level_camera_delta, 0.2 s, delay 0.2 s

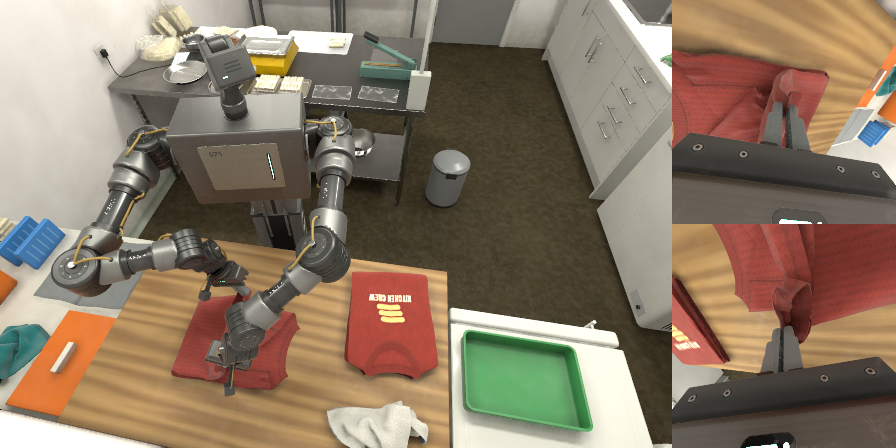R -322 991 495, 30 95 -5, -94 31 15, 2. L -348 995 279, -46 88 7, -87 -47 13, 7. Base. Camera 1143, -2 79 61, 100 3 0

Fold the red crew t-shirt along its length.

R497500500500501500502 L496500501500501500499 B500500500
